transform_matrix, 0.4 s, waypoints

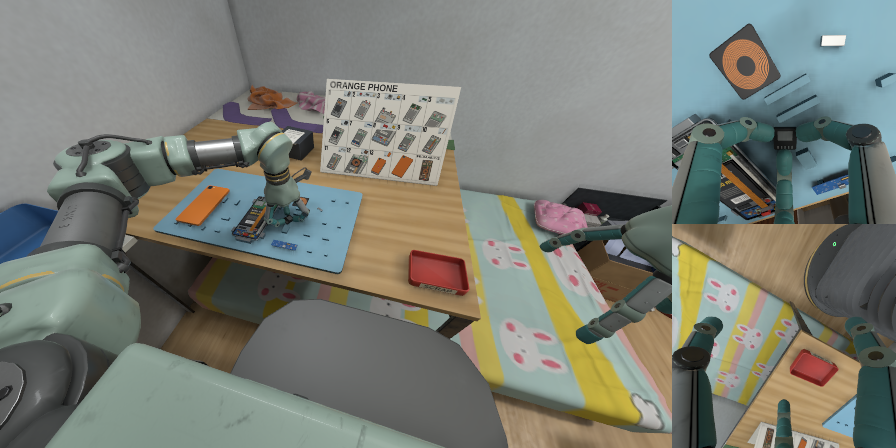R 334 -308 197, 0 0 -100, 0 100 0, 142, tips 0 -82 147, 71 41 147, -71 41 147. L 500 274 12, 0 0 -100, 1 -100 0, 27, tips 0 23 133, 18 -10 133, -18 -10 133. Base. Camera 101 20 501, 64 17 -75, 26 -97 0
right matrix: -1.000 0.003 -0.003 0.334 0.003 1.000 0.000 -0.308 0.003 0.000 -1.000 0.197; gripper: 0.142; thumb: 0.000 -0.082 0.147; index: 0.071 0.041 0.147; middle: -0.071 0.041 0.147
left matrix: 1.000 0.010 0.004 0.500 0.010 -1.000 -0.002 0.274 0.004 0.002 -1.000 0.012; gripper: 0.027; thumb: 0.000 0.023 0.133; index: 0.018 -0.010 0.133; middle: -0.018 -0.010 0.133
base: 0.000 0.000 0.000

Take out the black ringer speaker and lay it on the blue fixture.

left matrix: 1.000 0.001 0.003 0.499 0.001 -1.000 -0.001 0.275 0.003 0.001 -1.000 0.011; gripper: 0.035; thumb: 0.000 0.028 0.132; index: 0.023 -0.012 0.133; middle: -0.020 -0.012 0.133
